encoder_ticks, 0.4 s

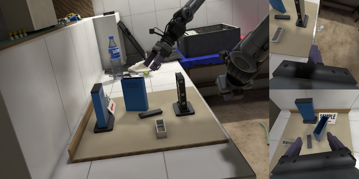R joints 55 69 -90 105 -10 -24 -95, 555 -321 236, 70 20 -68, 27 -96 0, 86. L joints 71 43 -125 113 -8 -4 -129, 317 26 179, 0 -73 -69, -100 1 0, 0. Torso joints 390. Base. Camera 578 836 529, 5 -94 -33, -99 0 -16
2675,2833,1024,3246,1936,1773,969,86,2860,2532,624,3337,1957,2008,576,0,390,0,0,2048

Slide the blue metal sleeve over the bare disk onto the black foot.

2662,2753,1054,3218,1911,1581,1106,86,2860,2532,624,3337,1957,2008,576,0,390,0,0,2048
